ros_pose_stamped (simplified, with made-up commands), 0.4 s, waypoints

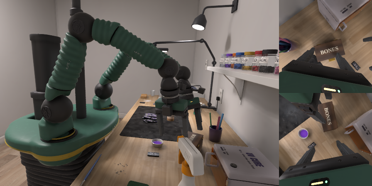R 495 -92 121, 12 14 -98, 94 -34 7, 87. L 577 34 95, 24 -17 -96, -73 -68 -6, 87. Base. Camera 504 -711 407, -23 95 -20, 97 24 2
right_pose: {position: {x: 0.4954, y: -0.0920, z: 0.1209}, orientation: {x: -0.813, y: -0.575, z: -0.091, w: 0.022}}
right_gripper: {position: 0.0870}
left_pose: {position: {x: 0.5769, y: 0.0339, z: 0.0953}, orientation: {x: 0.906, y: -0.397, z: 0.143, w: 0.029}}
left_gripper: {position: 0.0869}
base: {forward: 0.0000, left: 0.0000, turn_left: 0.000}

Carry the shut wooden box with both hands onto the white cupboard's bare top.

right_pose: {position: {x: 0.5197, y: -0.0768, z: 0.1083}, orientation: {x: -0.813, y: -0.574, z: -0.093, w: 0.022}}
left_pose: {position: {x: 0.5874, y: 0.0501, z: 0.0916}, orientation: {x: 0.802, y: -0.587, z: 0.110, w: 0.028}}
base: {forward: 0.0005, left: -0.0001, turn_left: 0.000}
